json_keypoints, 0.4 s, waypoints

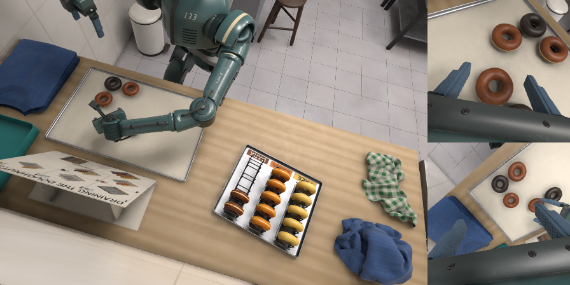R 377 -176 1107, 0 0 -100, 0 100 0, 110. L 521 -26 852, -26 -69 -68, -94 35 0, 86. Base. Camera 701 555 1738, -37 -19 -91, -62 78 9
{"right": {"points": [377.4, -175.6, 1227.0, 377.4, -240.6, 1106.9, 377.2, -110.6, 1107.0]}, "left": {"points": [551.7, 56.7, 933.5, 470.6, -7.5, 852.7, 570.5, -44.6, 852.2]}, "base": [0.0, 0.0, 0.000]}

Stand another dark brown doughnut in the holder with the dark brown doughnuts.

{"right": {"points": [377.3, -175.8, 1226.8, 377.4, -240.7, 1106.8, 377.2, -110.7, 1106.8]}, "left": {"points": [550.6, 58.7, 891.4, 469.6, -5.6, 810.5, 569.5, -42.6, 810.1]}, "base": [-0.1, 0.1, 0.000]}
